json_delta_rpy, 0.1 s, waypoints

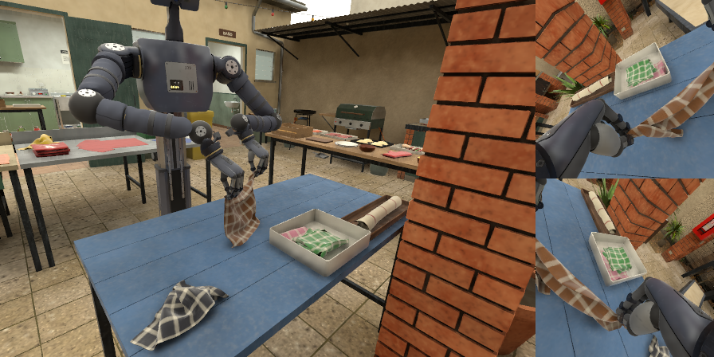R 529 13 186, -3 -4 -100, 69 73 -5, 0, tips 14 41 123, 22 48 125, 4 49 126, -13 47 122, -28 48 109. L 370 212 185, -4 -2 -100, -86 -51 5, 0, tips 15 -37 125, 22 -50 126, 6 -49 125, -13 -47 122, -28 -49 109. Base. Camera 1278 -371 529, -77 55 -32, 56 82 4

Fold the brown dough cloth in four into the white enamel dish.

{"right": {"position": {"x": -29.4, "y": -23.2, "z": -11.6}, "rotation": {"roll": -0.1, "pitch": 0.0, "yaw": 0.2}, "thumb": {"thumb_x": 6.3, "thumb_y": 34.3, "thumb_z": -20.3}, "index": {"index_x": -3.6, "index_y": -22.5, "index_z": -12.0}, "middle": {"middle_x": 1.1, "middle_y": -12.6, "middle_z": -7.1}, "ring": {"ring_x": 0.0, "ring_y": -0.1, "ring_z": 0.0}, "little": {"little_x": 0.1, "little_y": 0.0, "little_z": 0.0}}, "left": {"position": {"x": -28.8, "y": -22.9, "z": -11.0}, "rotation": {"roll": 0.1, "pitch": 0.5, "yaw": 0.1}, "thumb": {"thumb_x": 5.6, "thumb_y": -41.5, "thumb_z": -23.5}, "index": {"index_x": -3.4, "index_y": 23.8, "index_z": -12.2}, "middle": {"middle_x": -1.5, "middle_y": 10.5, "middle_z": -6.0}, "ring": {"ring_x": 0.0, "ring_y": 0.1, "ring_z": 0.0}, "little": {"little_x": -0.1, "little_y": 0.1, "little_z": 0.0}}, "base": {"forward": 0.1, "left": 0.0, "turn_left": 0.0}}
